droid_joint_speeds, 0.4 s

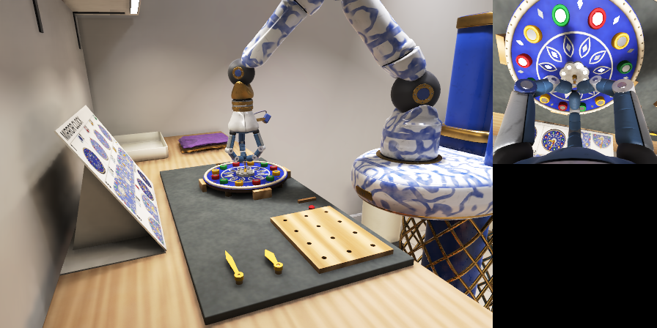R joints 25 30 -5 107 4 43 -111, 453 -216 904, 1 0 -100, 19 98 0, 10, tips 0 -14 132, 11 6 132, -11 6 132. Torso joints 531. Base. Camera 741 656 1176, -30 -91 -29, -94 33 -4

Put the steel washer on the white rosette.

[0.01, 0.07, 0.01, 0.02, 0.01, -0.09, -0.01, 1.00, 0.000, 0.000, 0.000, 0.000, 0.000, 0.000, 0.000, 0.000, 0.000, 0.000, 0.000, 0.000, 0.000]
